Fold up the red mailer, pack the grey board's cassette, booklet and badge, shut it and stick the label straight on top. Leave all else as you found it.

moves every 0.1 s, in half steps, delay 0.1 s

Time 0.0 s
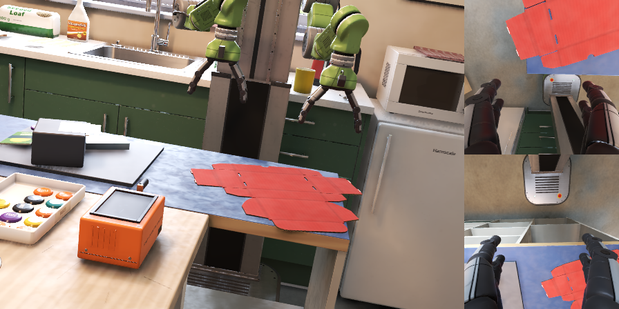C516 R500571638500600500599500488126t518426647i518574647m482574647r482426647e469526707 L575575611500600500401500512126t518574647i518426647m482426647r482574647e571532686

R500500502 L500498502
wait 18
R499504502 L499506502
R499518502e500518500 L499520502e500520500
R500532500e500534500 L500532500e500534500
R500538500e500540500 L500538500e500540500
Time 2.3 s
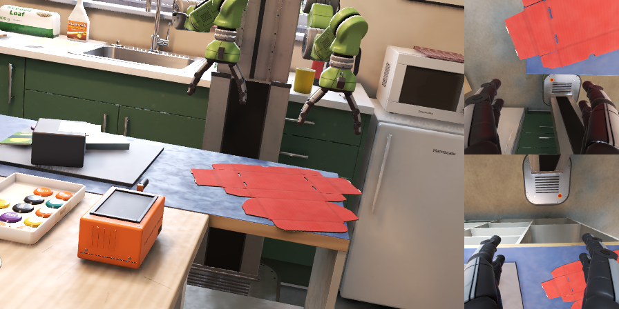C516 R500574638500600500599500488126t518426647i518574647m482574647r482426647e469530707 L575578612500600500401500512126t518574647i518426647m482426647r482574647e571536686

R500532502e500534500 L500530502e500534500
R500518502e500522500 L500516502
hold
R499498502
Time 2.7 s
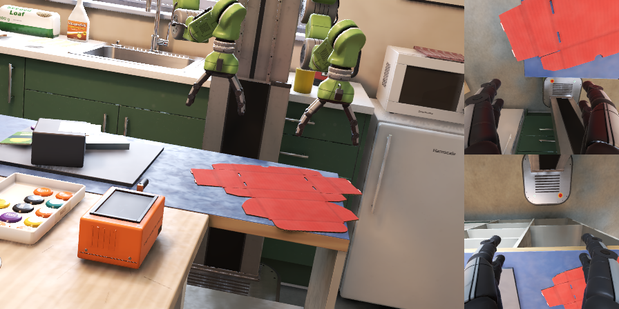C516 R500580638500600500599500488126t518426647i518574647m482574647r482426647e469535707 L575583611500600500401500512126t518574647i518426647m482426647r482574647e571541685

hold
L499500502
hold
B504506500
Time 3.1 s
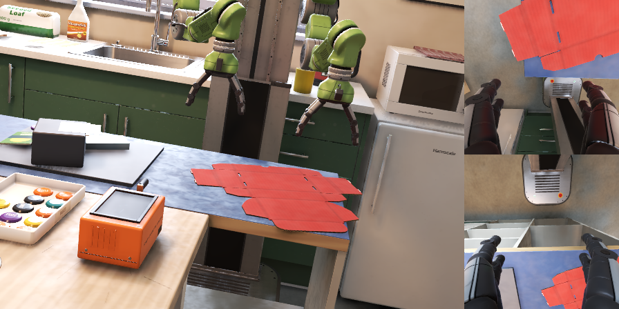C516 R499580638500600500599500488126t518426647i518574647m482574647r482426647e469535707 L575583611500600500401500512126t518574647i518426647m482426647r482574647e571541686

B512518500
B521530501
B526538501
B527540501
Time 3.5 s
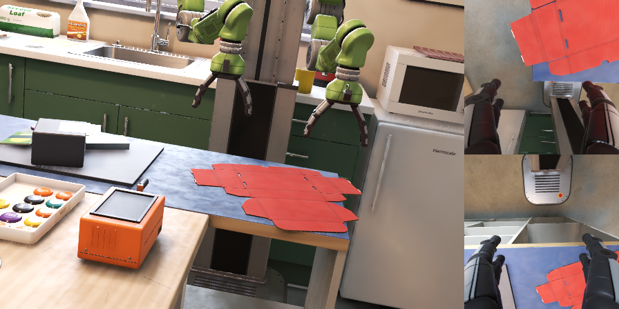C516 R509580630500600500599500489126t518426647i518574647m482574647r482426647e480535697 L585583604500600500401501511126t518574647i518426647m482426647r482574647e581541676

B523535501
B516524501
hold
hold
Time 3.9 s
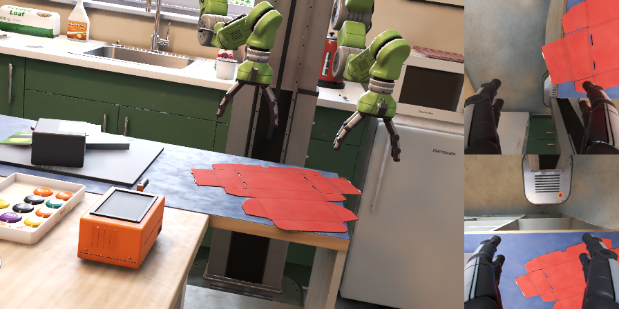C516 R522580619499600501599501489126t518426647i518574647m482574647r482426647e490535690 L598585593499600501401499511126t518574647i518426647m482426647r482574647e591541669

hold
hold
hold
hold
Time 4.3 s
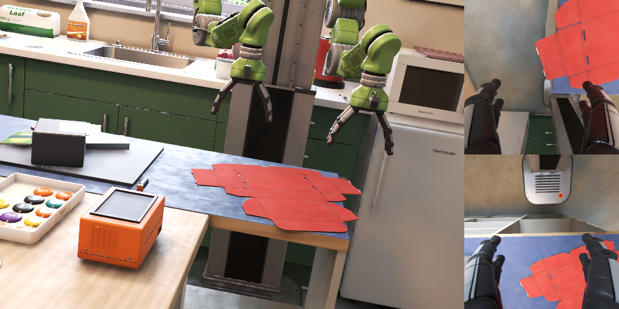C516 R518580622500600500599500489126t518426647i518574647m482574647r482426647e489535690 L594583596501600500401501511126t518574647i518426647m482426647r482574647e590541669

hold
hold
hold
hold
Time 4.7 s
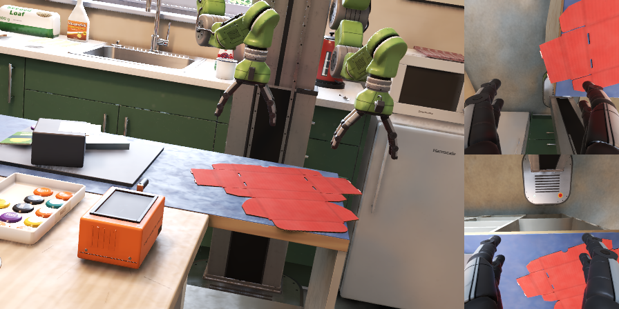C516 R520580621500600500599500489126t518426647i518574647m482574647r482426647e489535689 L596584594500600500401500511126t518574647i518426647m482426647r482574647e591541669

R486504477500474500500t500503500i500497500m500497500r500503500 L485490508500512498500t500497500i500504500m500504500r500496500
R479512445500448500500t500509500i500491500m500491500r500509500 L477486508498526499500t500491500i500509500m500509500r500491500
R477514431500436500500t500507502i500494502m500494502r500506502e511500477 L471484509498534500500t500488500i500512500m500512500r500488500e499488515
R477514431498434500500t500515504i500477505m500477505r500523505 L470484511500536500500t500489500i500511500m500511500r500489500
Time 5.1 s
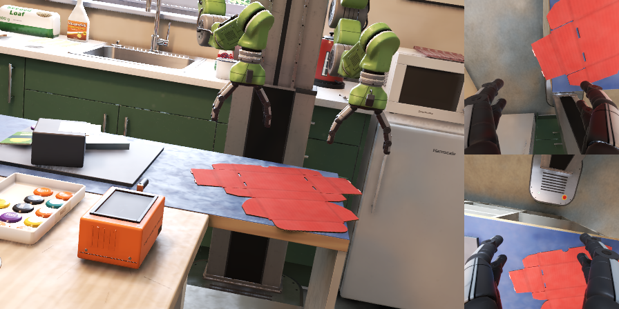C516 R516582612500600500598500520118t518433647i518567647m482567647r482433647e492534683 L591581596501600499404501527115t518566647i518434647m482434647r482566647e590540671

R475512432498434500500t500500499i500499499m500499499r500501499 L468482514498538499500t500492500i500511500m500511500r500489500
R473514432498434500500t500499498i500501498m500501498r500499498 L466480514498538499500t500494500i500511500m500511500r500489500
R472512435498432500500t500496497i500507496m500507496r500493496 L464478515498538500500t500495500i500511500m500511500r500489500
R472512435498432500500t500504500i500495500m500495500r500505500 L464480515500538500500t500495500i500511500m500511500r500489500
